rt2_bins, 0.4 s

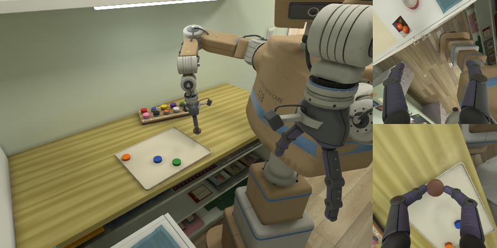R 280 -277 87, -14 2 -99, 11 99 1, 32, tips 0 -23 146, 0 25 146. L 224 343 369, 0 0 -100, 0 -100 0, 126, tips 0 75 146, 0 -74 147. Base. Camera 465 595 661, -13 -84 -52, -98 17 -3

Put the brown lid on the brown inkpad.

0 128 50 133 127 128 124 221 128 128 128 128 128 128 128 127 128 128 128 128 0 128 128 128 128 128 128 128 128 128
